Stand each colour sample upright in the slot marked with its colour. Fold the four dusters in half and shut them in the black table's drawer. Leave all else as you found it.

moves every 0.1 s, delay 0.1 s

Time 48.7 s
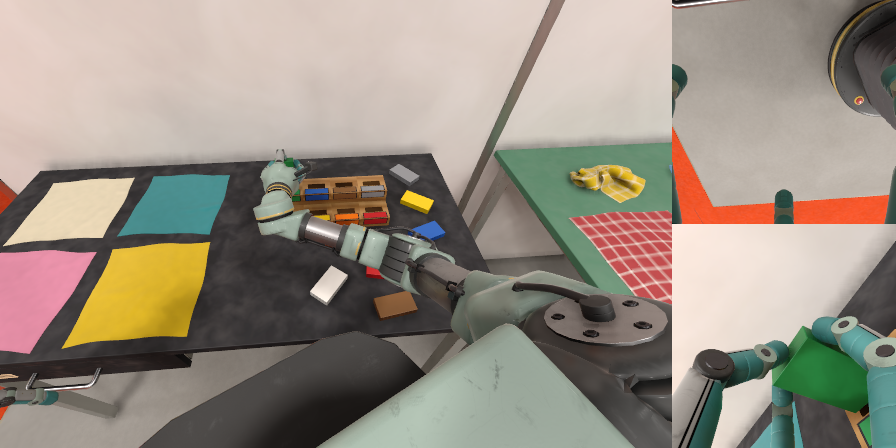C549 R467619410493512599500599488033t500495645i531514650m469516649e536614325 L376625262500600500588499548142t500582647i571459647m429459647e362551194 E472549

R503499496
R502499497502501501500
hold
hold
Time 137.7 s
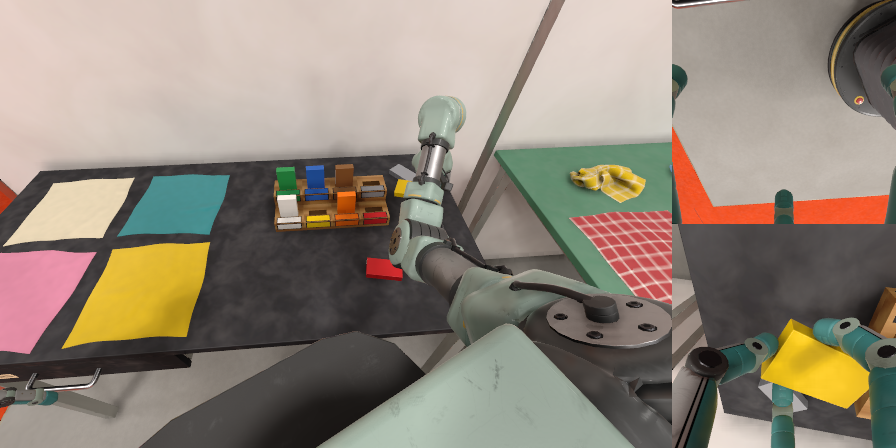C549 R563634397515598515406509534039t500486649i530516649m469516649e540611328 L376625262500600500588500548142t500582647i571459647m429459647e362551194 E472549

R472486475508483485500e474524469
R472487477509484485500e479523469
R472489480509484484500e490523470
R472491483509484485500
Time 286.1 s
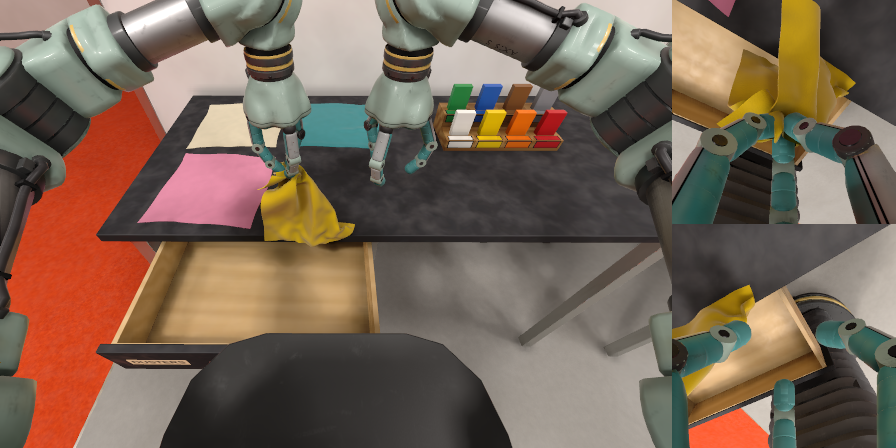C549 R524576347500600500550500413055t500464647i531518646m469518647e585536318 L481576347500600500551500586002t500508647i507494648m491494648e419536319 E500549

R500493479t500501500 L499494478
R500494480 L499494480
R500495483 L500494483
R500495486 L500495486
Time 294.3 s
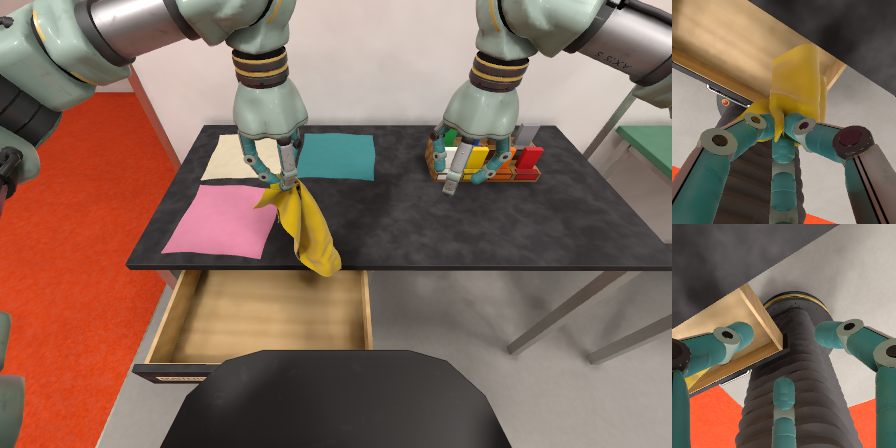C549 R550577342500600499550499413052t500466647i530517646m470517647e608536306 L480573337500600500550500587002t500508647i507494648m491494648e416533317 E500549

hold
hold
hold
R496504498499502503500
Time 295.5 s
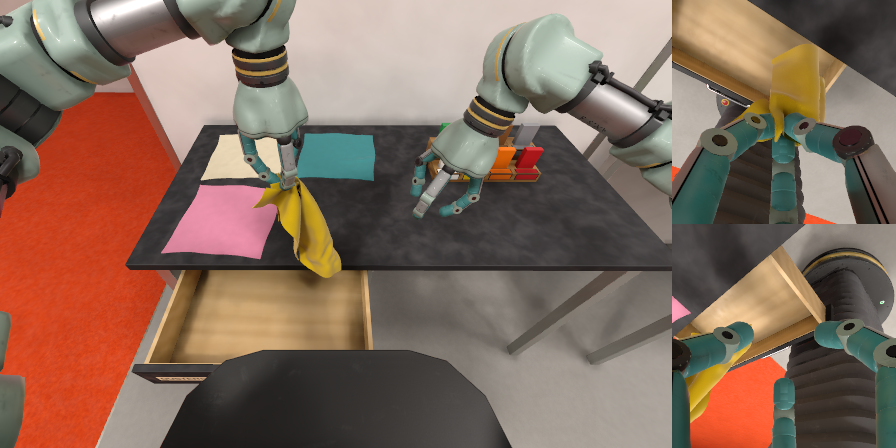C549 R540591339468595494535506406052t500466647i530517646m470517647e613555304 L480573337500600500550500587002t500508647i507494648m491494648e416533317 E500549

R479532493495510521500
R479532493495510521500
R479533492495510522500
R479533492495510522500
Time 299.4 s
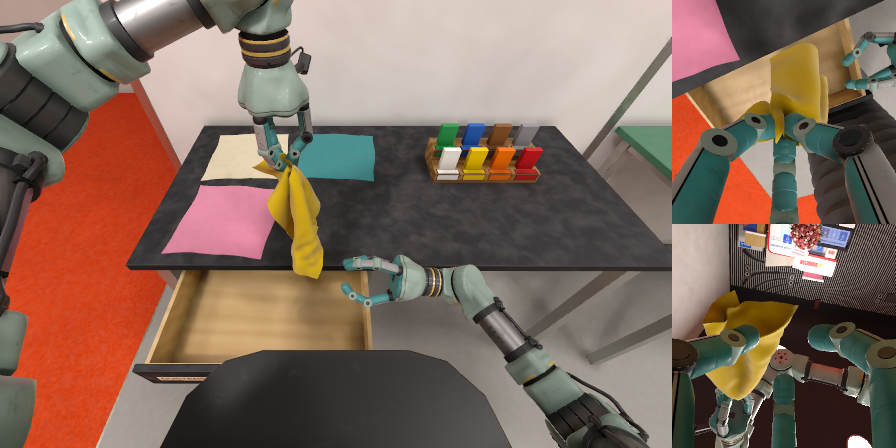C549 R508628328401487506499465406042t500471647i525515647m475515647e594631259 L480572348500600500600500508002t500508647i506494648m490495648e420536319 E500549

hold
hold
hold
hold
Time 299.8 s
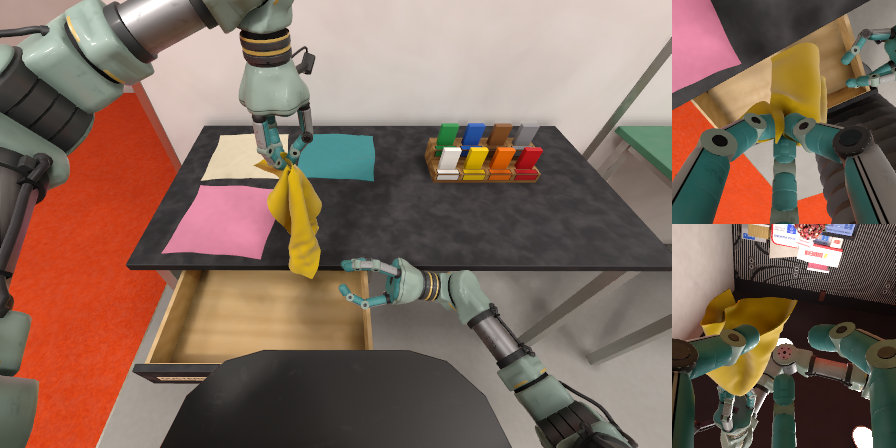C549 R508628327402483507499463407042t500471647i525515647m475515647e591633257 L480572349500600500600500503002t500508647i506494648m490495648e421537320 E500549

hold
hold
hold
hold
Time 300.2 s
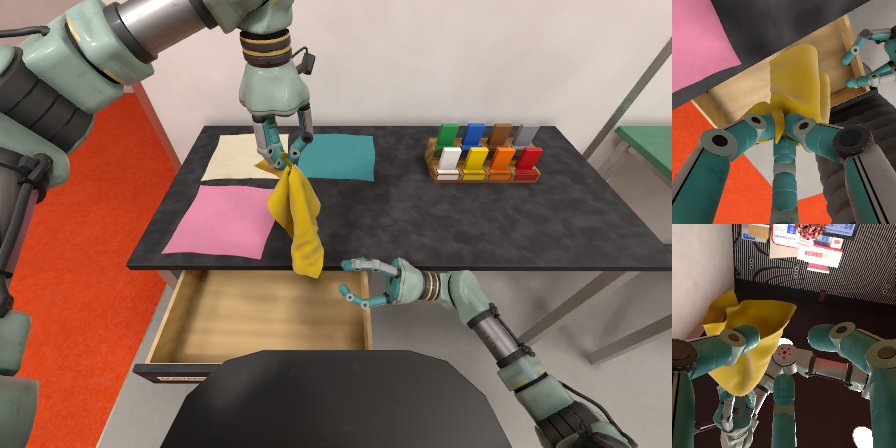C549 R508628327402483507499463407042t500471647i525515647m475515647e591633257 L480572349500600500600500503002t500508647i506494648m490495648e421537320 E500549

hold
hold
hold
hold
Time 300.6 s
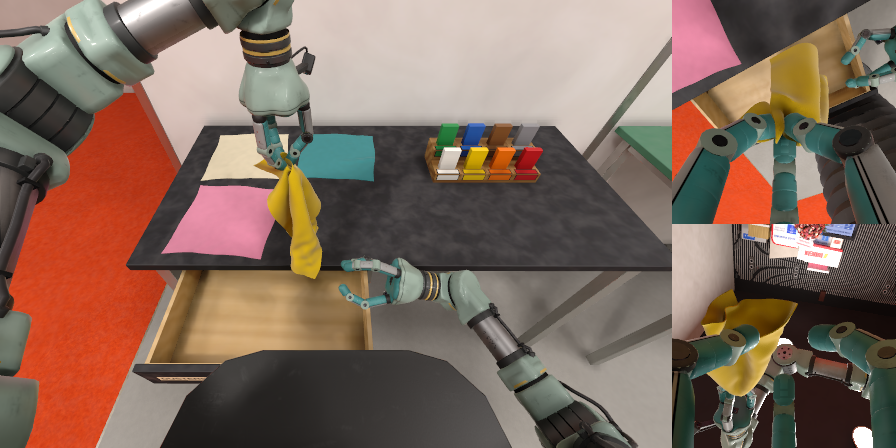C549 R508628327402483507499463407042t500471647i525515647m475515647e591633257 L480572349500600500600500503002t500508647i506494648m490495648e421537320 E500549

hold
R495498498
R489497497
R480496496500500501500
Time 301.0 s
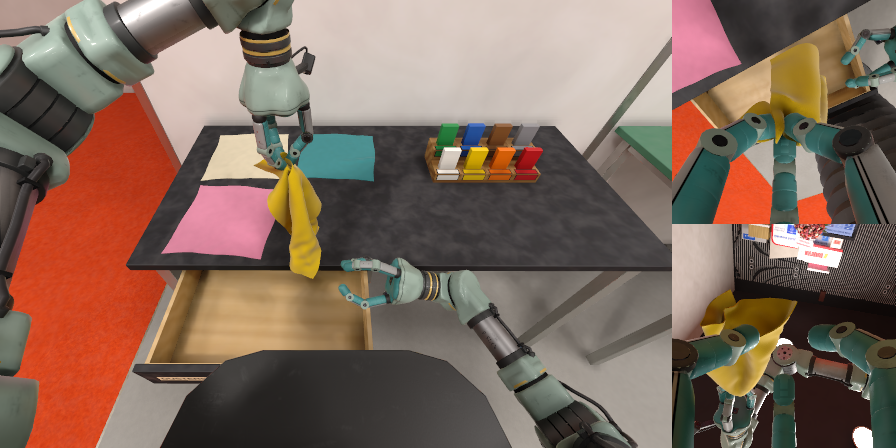C549 R507628327402483507499463407042t500471647i525515647m475515647e591633257 L480572349500600500600500503002t500508647i506494648m490495648e421536320 E500549

R474496496
R469495496
R468494498
R471494499
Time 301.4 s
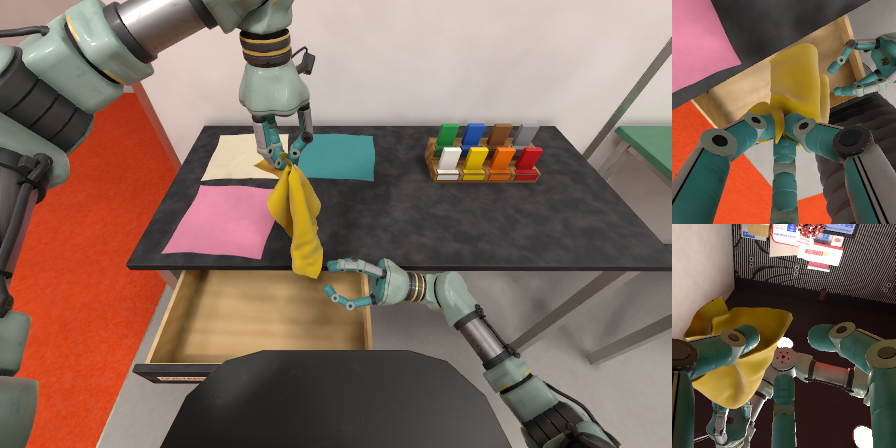C549 R499627326402482507500463407042t500471647i525515647m475515647e586635257 L480572349500600500600500503002t500508647i506494648m490495648e421536320 E500549

R475494501
R480496500
R485496500e493500507
hold
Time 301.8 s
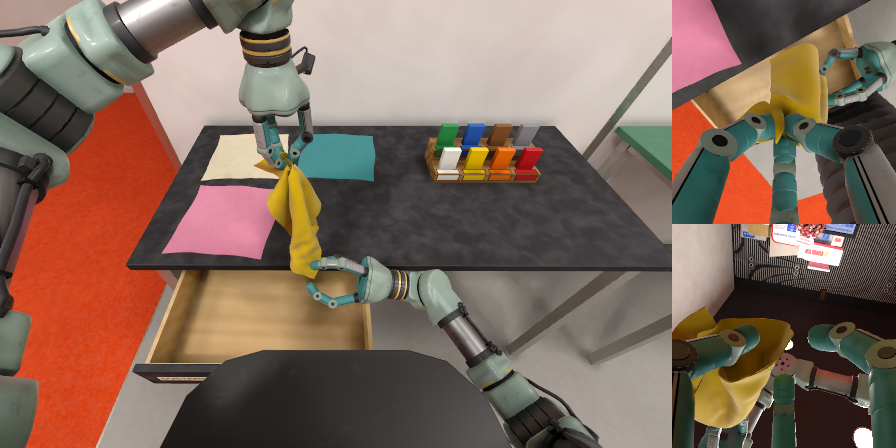C549 R491626327402482507500463407042t500471647i525515647m475515647e581636259 L480572349500600500600500503002t500508647i506494648m490495648e421536320 E500549

R496498499
hold
hold
hold
hold
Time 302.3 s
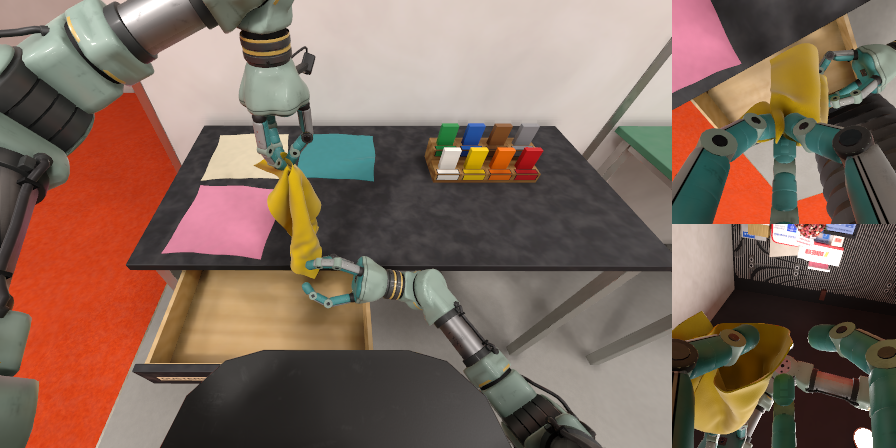C549 R489626327402482507500463407042t500471647i525515647m475515647e580636260 L480572349500600500600500503002t500508647i506494648m490495648e421536320 E500549

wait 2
Rt500505500i496497500m505497500
R500499499500500499500
Rt500505500i496497500
Rt500505500i495498500m505497500
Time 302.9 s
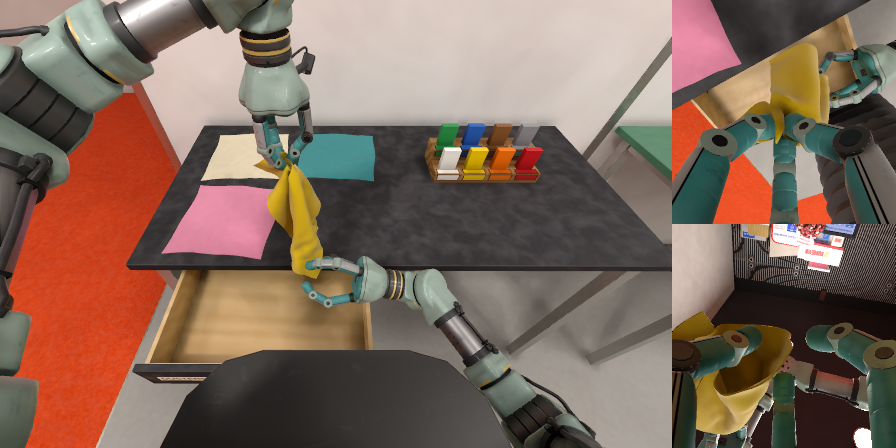C549 R489626327402483507500463407036t500474647i523513647m477513647e580636260 L480572349500600500600500503002t500508647i506494648m490495648e421536320 E500549

Rt500505500i495498500m505497500
Rt500505500i495498500m505497500
Rt500505500i495497500m505497500
Rt500505500i496497500m505497500
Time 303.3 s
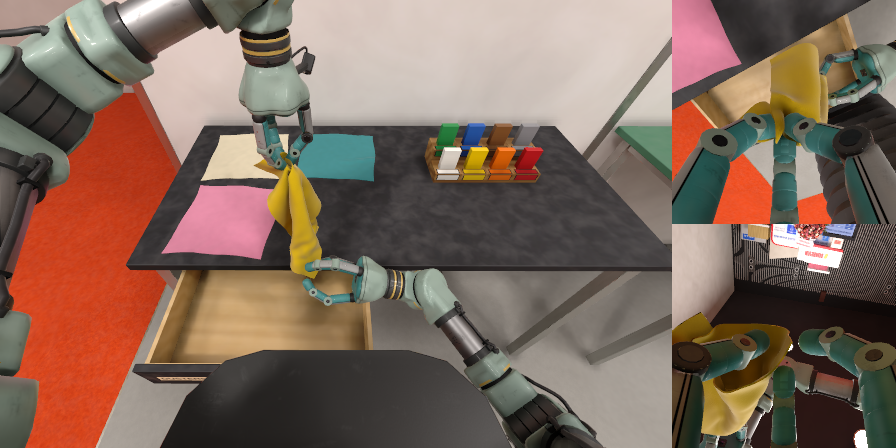C549 R489626327402483507499463407024t500480647i518511647m483510647e581636260 L480572349500600500600500503002t500508647i506494648m490495648e421536320 E500549

Rt500505500i496497500m505497500
Rt500505500i495497500m505497500
Rt500505500i495497500m505497500
Rt500505500i495497500m505497500
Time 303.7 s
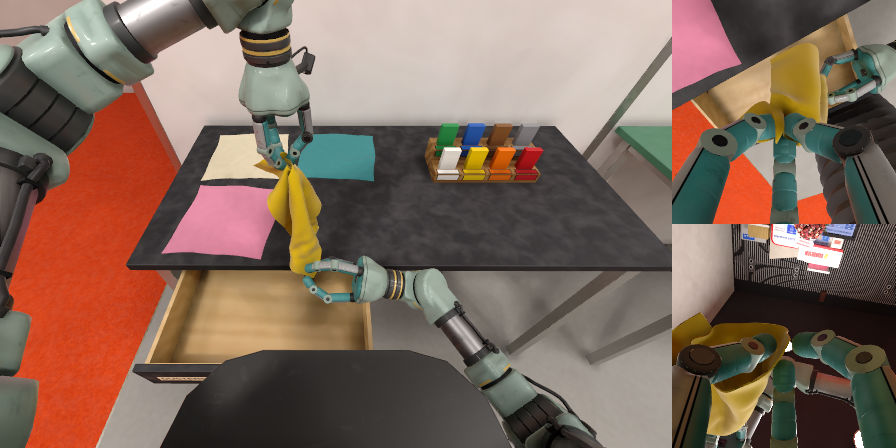C549 R489626327402483507499463407013t500486647i513507647m488507647e581636260 L480572349500600500600500503002t500508647i506494648m490495648e421536320 E500549

Rt500505500i495497500m505497500
Rt500505500i495497500m505497500
Rt500505500i495497500m506497500
Rt500507499i494497499m507496499
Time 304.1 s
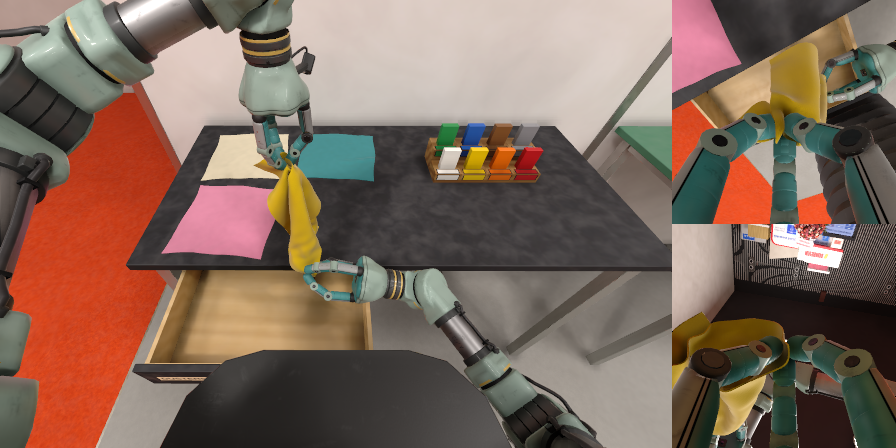C549 R489626327402483507499463407002t500490647i508505647m493505648e581636260 L480572349500600500600500503002t500508647i506494648m490495648e421536320 E500549

Rt500504499i493496499m507495498
Rt500506497i494496497m506496496
Rt500516491i481489488m519488487
Rt500526484i471483476m530482475
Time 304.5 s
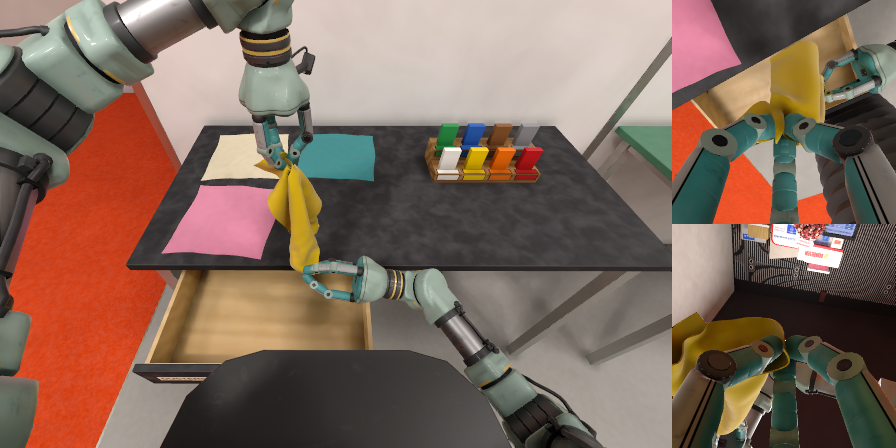C549 R489626327402483507499463407001t500490649i507504649m494504649e581636260 L480572349500600500600500503002t500508647i506494648m490495648e421536320 E500549

Rt500531479i465480468m536479467
Rt500530480
Rm535479468
hold
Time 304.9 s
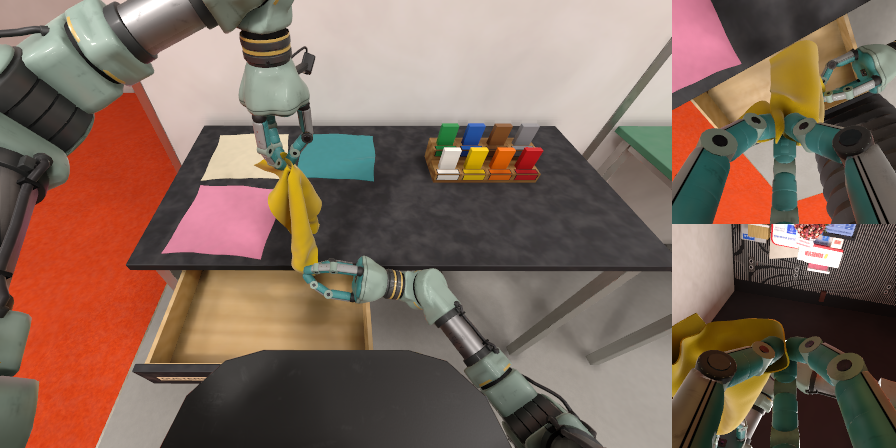C549 R489626327402483507499463407000t500492648i506505649m495504649e581636260 L480572349500600500600500503002t500508647i506494648m490495648e421536320 E500549

hold
hold
hold
hold
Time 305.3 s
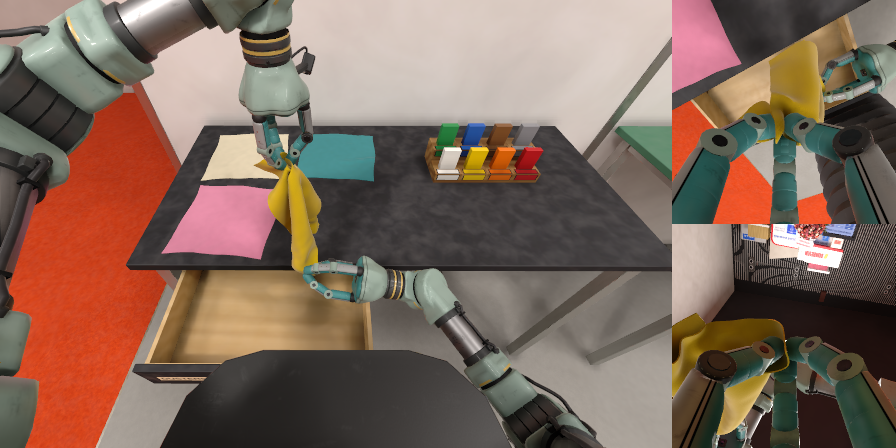C549 R489626327402483507499463407000t500492648i506505649m495504649e581636260 L480572349500600500600500503002t500508647i506494648m490495648e421536320 E500549

hold
R501496499501500497500 L498499498500498500500
R502493500501499494500 L496499497500495500500
R503488500502498490500 L492499496500492500500
R503486500502497487500 L490500495500489500500
R504482499503496483500 L488500495500486500500
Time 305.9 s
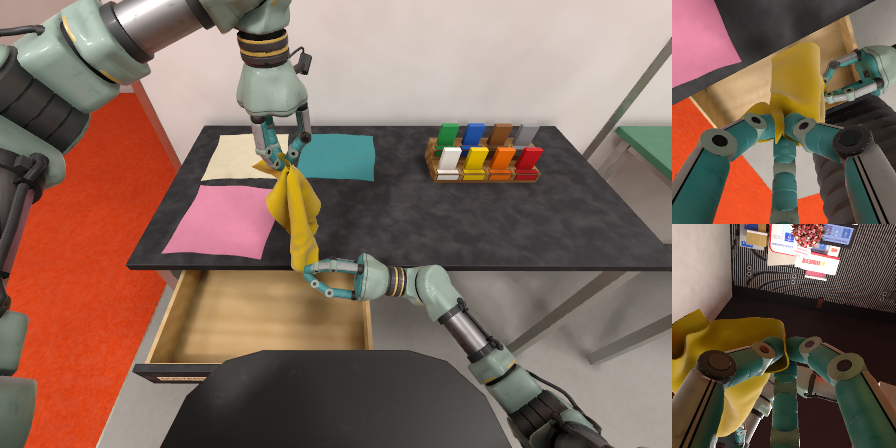C549 R490624327401488506498464407000t500492648i506505649m495505649e583634262 L479572348500600500600500508002t500508647i506494648m490495648e420536319 E500549

R504480500503496481500 L486501494500483500500
R505478500503496479500 L485500494500482500500
R505478500503496478500i466479469 L484501493500481500500
R505478499504496478500 L485500493500481500500
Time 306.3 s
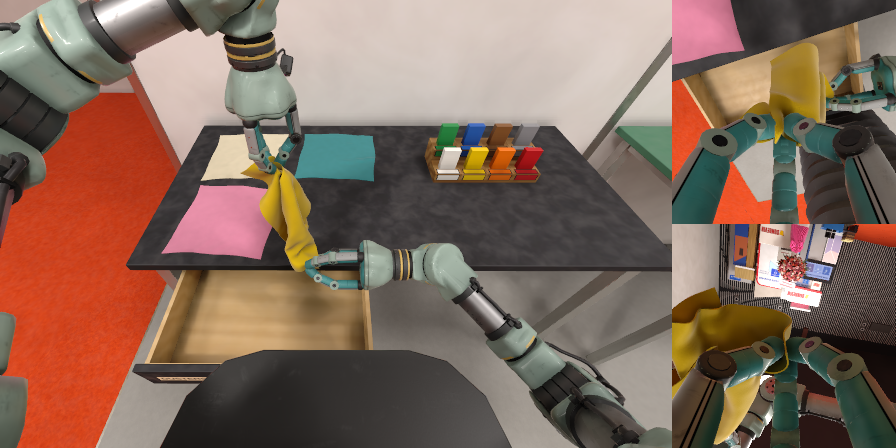C549 R491619327400508502495467406000t500492648i506505649m495505649e593626271 L475573347500600500597500524002t500508647i506494648m490495648e415535317 E500549

R505478500504496478500 L485501493500481500500
R504478499504496478500 L485501493500481500500
R504478500503496478500 L485501493500481500500
R504478499503496478500 L484501494500481500500
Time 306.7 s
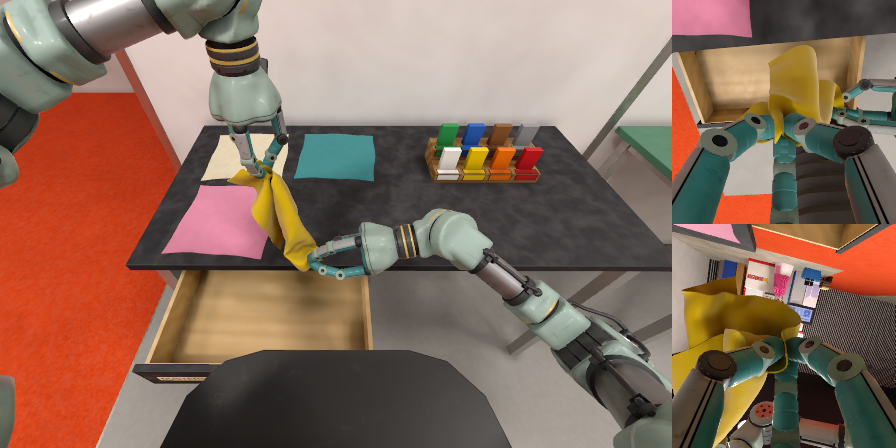C549 R493613327405532499492473404000t500492648i506505649m495505649e600613284 L470574345500600500589500545002t500508647i506494648m490495648e410533315 E500549

R504478500503496479500 L484501494500481500500
R504478500503496479500 L484501493500481500500
R504477500503496478500 L485502492500481500500
R503476499503496478500 L486503491500481500500
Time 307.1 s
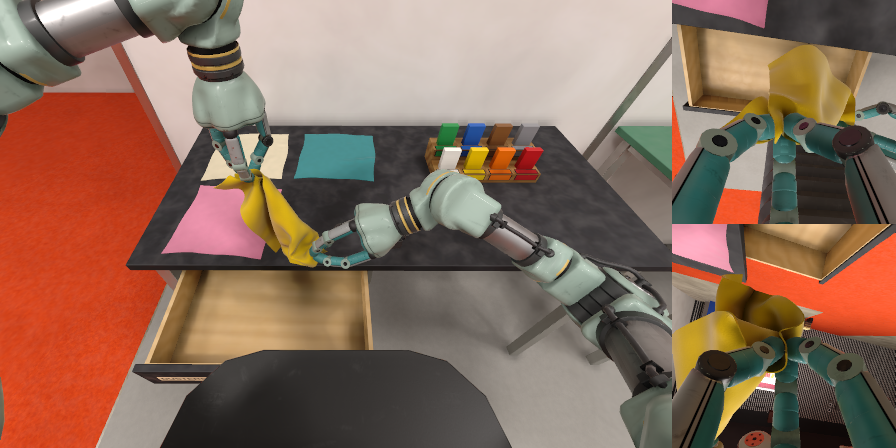C549 R494607327416554496491478403000t500492648i506505649m495505649e602598297 L465574343500600500578500563002t500508647i506494648m491495648e405532312 E500549

R502474498504495478500 L487505490500481500500
R502473498504495478500 L488506489500481500500
R502472499504495478500 L488507488500481500500
R502472499503496478500 L488507488500481500500
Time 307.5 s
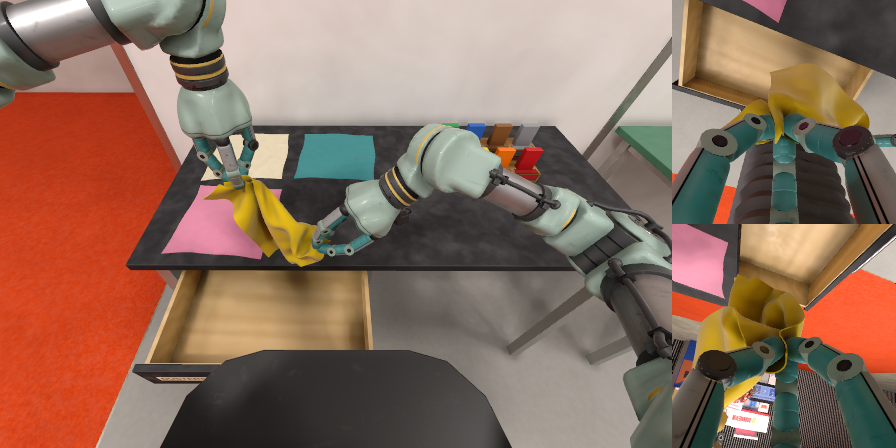C549 R496600327432573495491485402000t500492648i506505649m495505649e598580309 L461576341500600500562500578002t500508647i506494648m491495648e400531309 E500549

R502473499503496478500 L488507488500480500500
R501473499503496478500 L488507488500480500500
R501473499503496478500 L489507488500480500500
R502472499504496478500 L489507488500481500500
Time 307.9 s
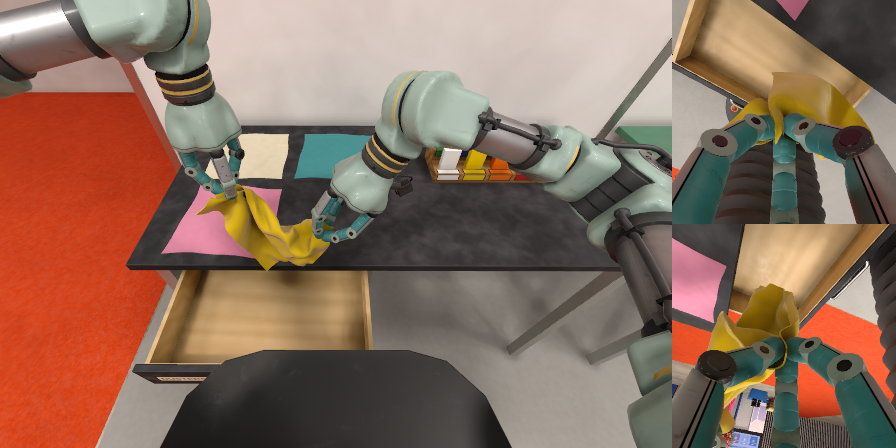C549 R497592327452588495493490401000t500492648i506505649m495505649e591560317 L457579337500600500544500590002t500508647i506494648m491495648e395530305 E500549

R502472498504496478500 L489507488500481500500
R502473498504496479500 L489507488500481500500
R502474498503496480500 L489507488500481500500
R502477499503496482500 L490506489500483500500
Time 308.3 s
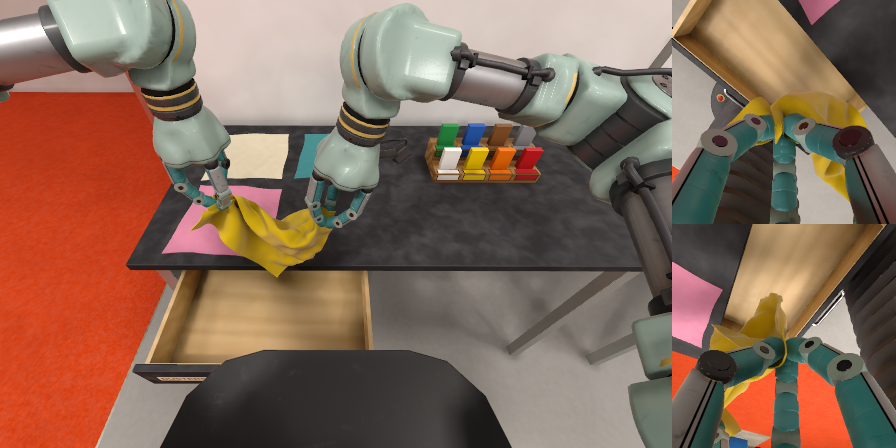C549 R498584327475597497495496400000t500492648i506505649m495505649e581540320 L453582334500600500523500597002t500508647i506494648m491495648e391530302 E500549

R501480499503497484500 L492505490500485500500
R501484499502498487500 L494504492500488500500
R501488498502498490500 L496502494500491501500
R502492499501499494500 L498501496
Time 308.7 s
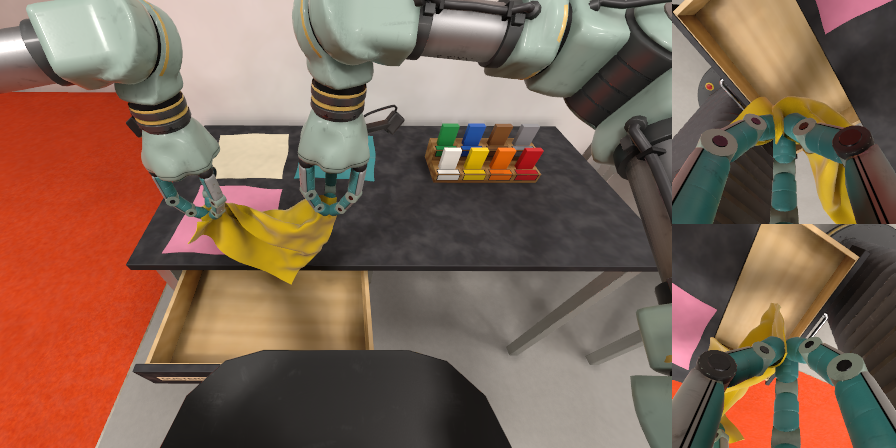C549 R499577327494600499499499400000t500492648i506505649m495506649e572526319 L450584331501600500505500600002t500508647i506493648m491495648e388530299 E500549

hold
R502498499500500499500 L501499499500499500500
hold
hold
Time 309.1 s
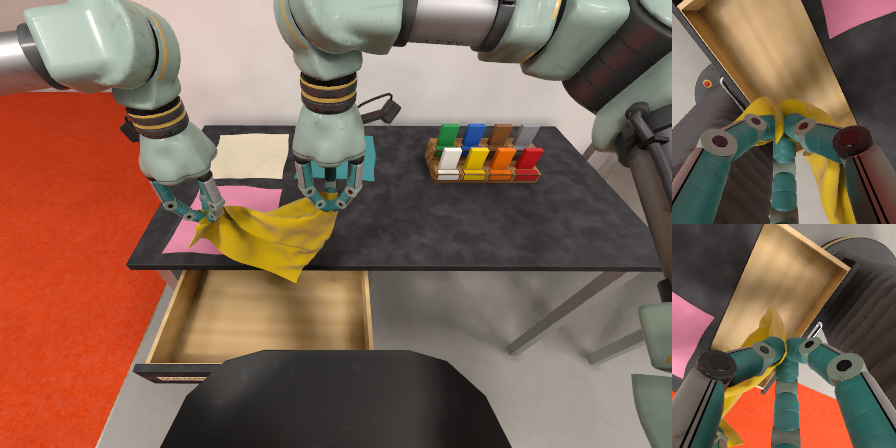C549 R500576327500600500499500400000t500492648i506505649m495506649e569522319 L449585330500600500501500600002t500508647i506493648m491495648e387530298 E500549

hold
hold
hold
R502499498 L502498498
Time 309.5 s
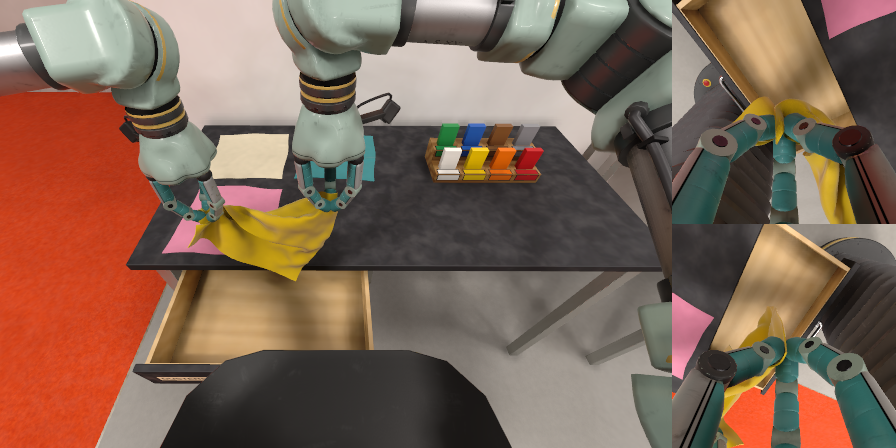C549 R499576327500600500499500400000t500492648i506505649m495506649e569522319 L449585330500600500501500600002t500508647i506493648m491495648e387530298 E500549

R503499498
hold
R502499499
hold
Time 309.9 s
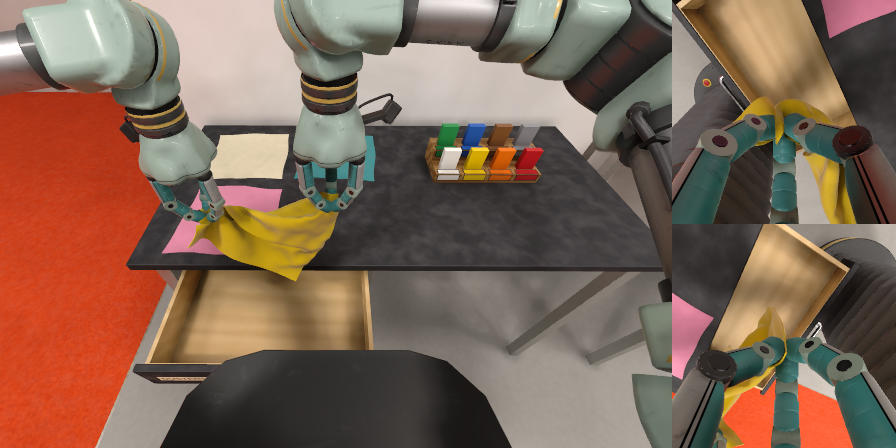C549 R500576327500600500500500400000t500492648i506505649m495506649e569522319 L449585330500600500501500600002t500508647i506493648m491495648e387530298 E500549

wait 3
Lt500478485i473519476m529516476
L500499499t500496494i492508490m511506489
Lt500516499i513495498m490494497
L499499499t500522500i520491499m484490499
L499498499t500524501i523489501m481487501
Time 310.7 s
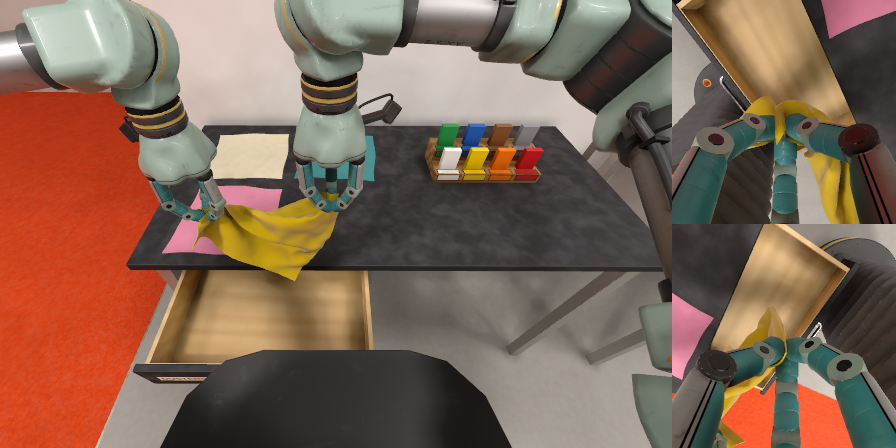C549 R500576327500600500500500400000t500492648i506505649m495506649e569522319 L449585330500600500501500600004t500510645i507494645m490496645e387530298 E500549

L498498499t500513501i515493502m487492502
L498498499t500503500i506497500m495497500
L497499499
L496499499i499500500m501500500
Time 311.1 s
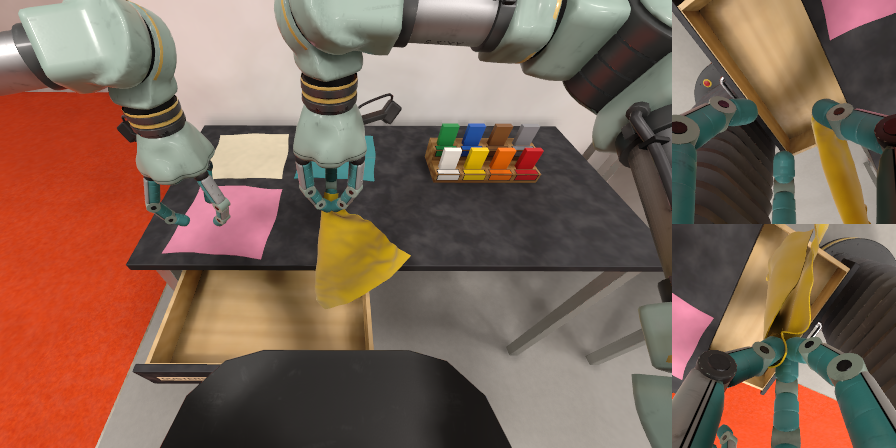C549 R500576327500600500500500400000t500492648i506505649m495506649e569522319 L448585330500600500500500600047t500532647i527485647m473485647e386530298 E500549

L495499498
L492498498
L491499498
L489502499501500497500
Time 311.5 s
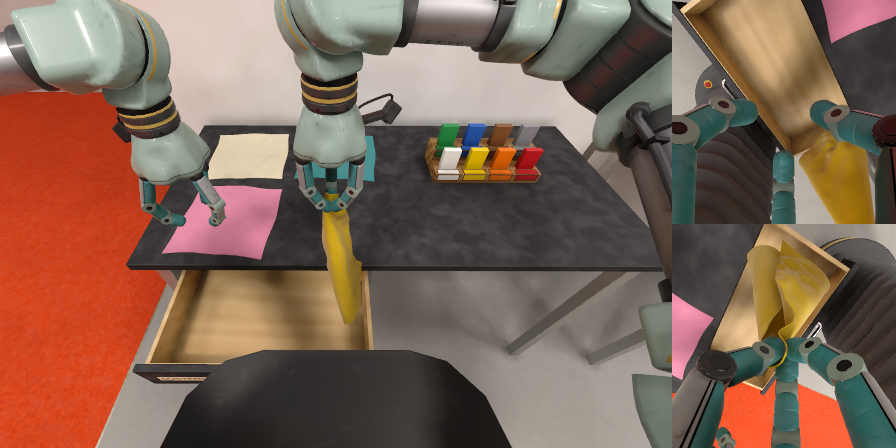C549 R500576327500600500500500400000t500492648i506505649m495506649e569522319 L447585330500600500501500600045t500531647i527485647m474485646e385531297 E500549

L489507499501500494500
L485514499500500488500
L482521499500500484500
L481526499500500480500
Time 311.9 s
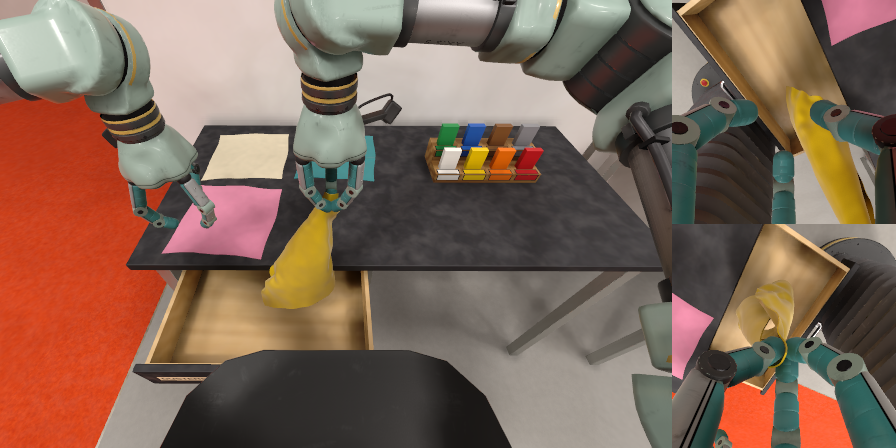C549 R500576327500600500500500400000t500492648i506505649m495506649e569522319 L443587330506600500501500600045t500531647i527485647m474485646e380535293 E500549

L485529499500500478500
L495530499500500478500
L504531499500500478500
L512531499500500478500
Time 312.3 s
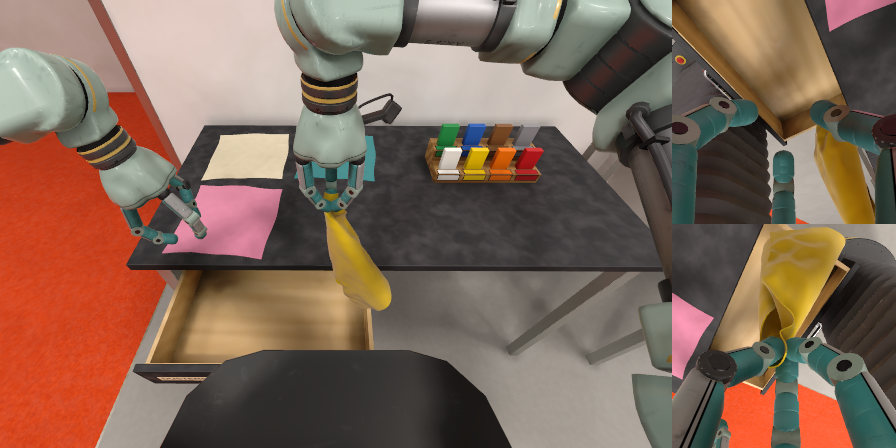C549 R500576327500600500500500400000t500492648i506505649m495506649e570522319 L438596330529596500501500600045t500531647i527485647m474485646e371548282 E500549

L515532499500500477500
L516532500501500477500
L516533499501500477500
L517532499501500477500
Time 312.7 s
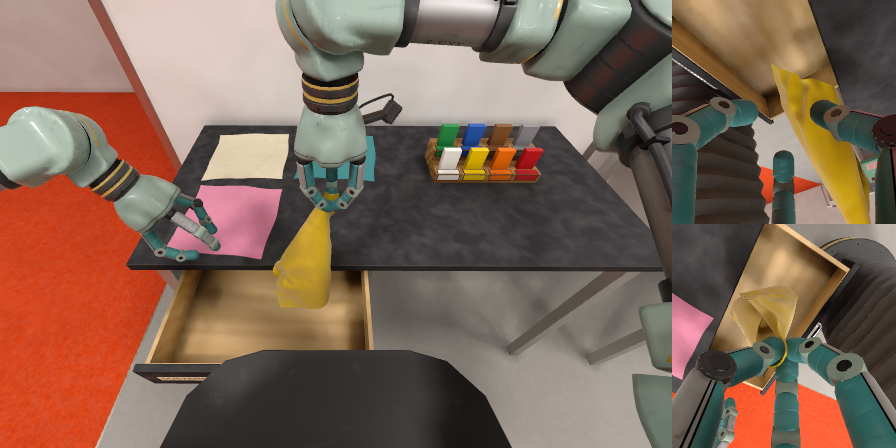C549 R500576327500600500500500400000t500492648i506505649m495506649e570523319 L443606330552585499501500600045t500531646i526485647m474485646e367559276 E500549

L517533499500500477500
L518532499500500477500
L517533499500500477500
L516530499500499479500
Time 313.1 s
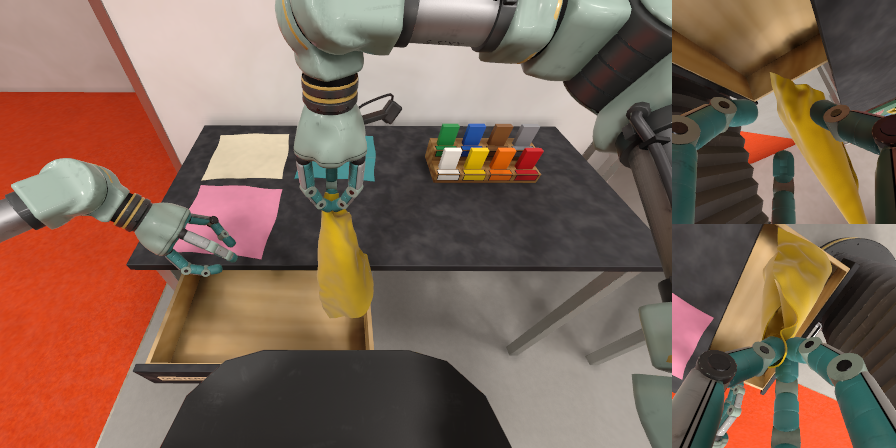C549 R500576327500600500500500400000t500492648i506505649m495506649e570523319 L449617330572569499501500600045t500531646i526485647m474485646e367569273 E500549

L514526499501499482500
L511520499501499486500
L509515499501500489500
Le506518499
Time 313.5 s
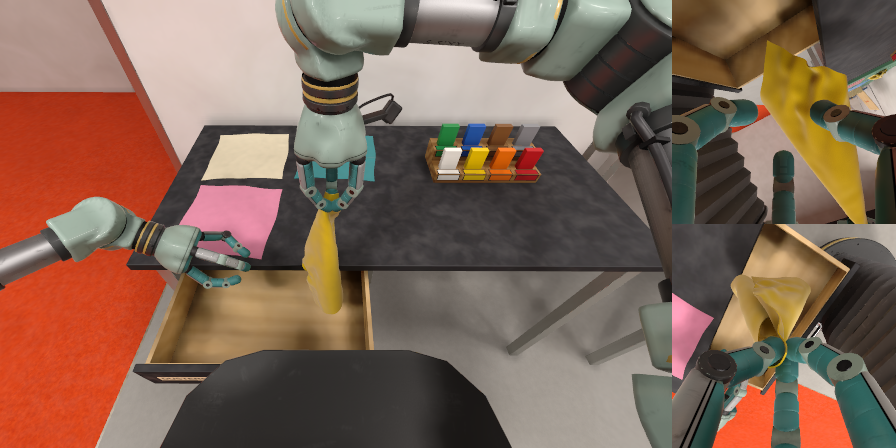C549 R500576327500600500500500400000t500492648i506505649m495506649e570523319 L454626330586552500501500600045t500531646i526485647m474485646e369579271 E500549

L503503499500500497500
hold
hold
hold
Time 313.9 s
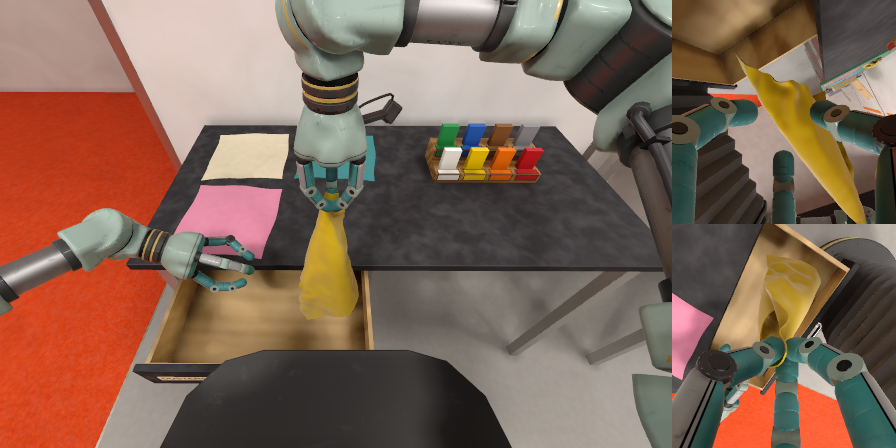C549 R500576327500600500500500400000t500492648i506505649m495506649e570522319 L455628330588547500501500600045t500531646i526485647m474485646e370583270 E500549

hold
hold
hold
hold
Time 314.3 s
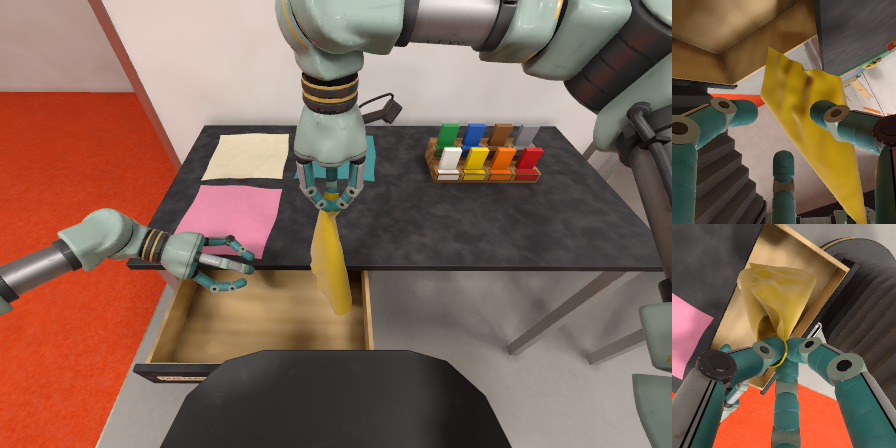C549 R500576327500600500500500400000t500492648i506505649m495506649e570522319 L455628330588547500501500600045t500531646i526485647m474485646e370583270 E500549

hold
hold
hold
hold
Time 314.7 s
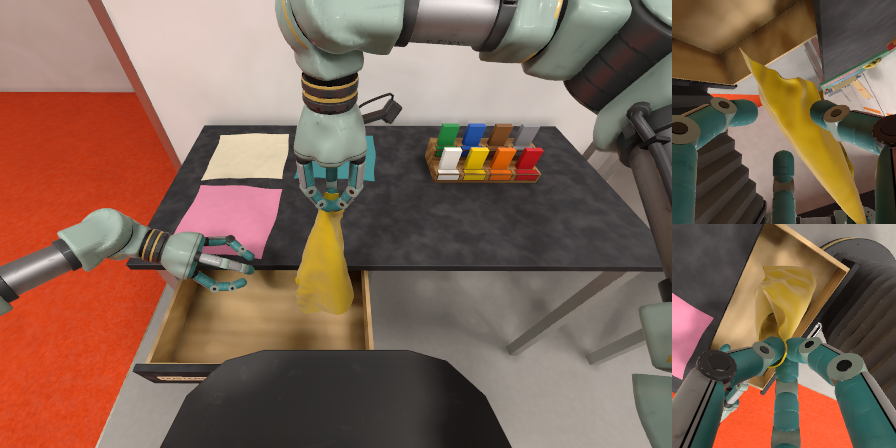C549 R500576327500600500500500400000t500492648i506505649m495506649e570522319 L455628330588547500501500600045t500531646i526485647m474485646e370583270 E500549

hold
hold
hold
hold
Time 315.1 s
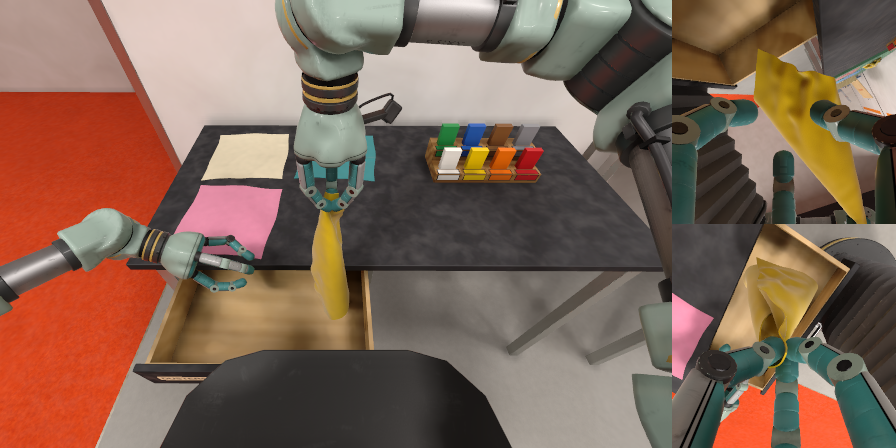C549 R500576327500600500500500400000t500492648i506505649m495506649e570522319 L455628330588547500501500600045t500531646i526485647m474485646e370583270 E500549

hold
hold
hold
hold
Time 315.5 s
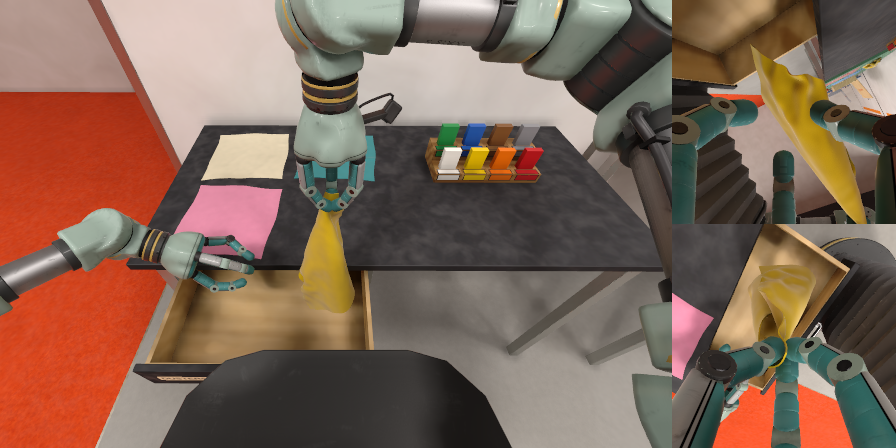C549 R500576327500600500500500400000t500492648i506505649m495506649e570522319 L455628330588547500501500600045t500531646i526485647m474485646e370583270 E500549

hold
hold
hold
hold
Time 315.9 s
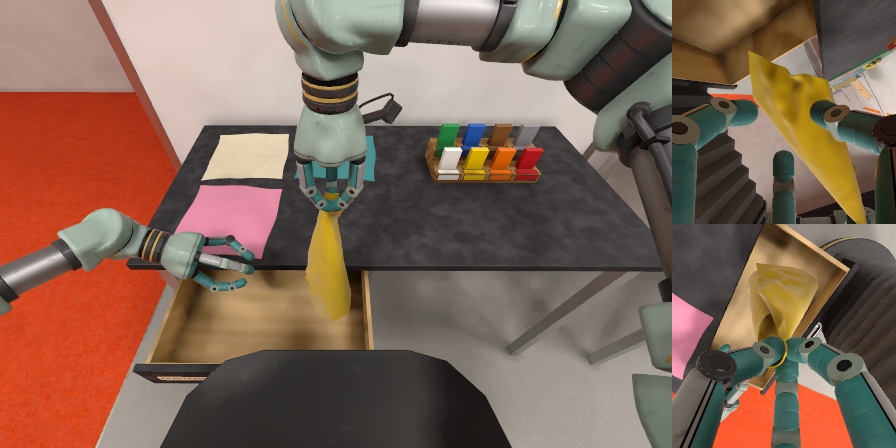C549 R500576327500600500500500400000t500492648i506505649m495506649e570522319 L455628330588547500501500600045t500531646i526485647m474485646e370583270 E500549

hold
hold
hold
hold
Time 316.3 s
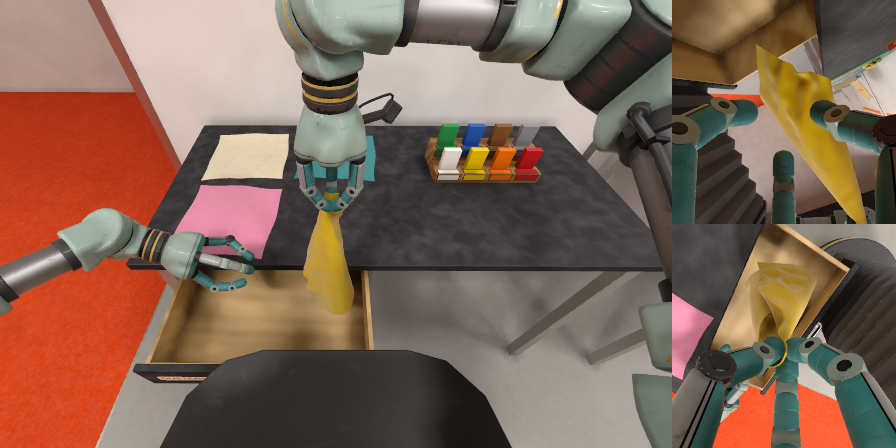C549 R500576327500600500500500400000t500492648i506505649m495506649e570522319 L455628330588547500501500600045t500531646i526485647m474485646e370583270 E500549

hold
hold
hold
hold
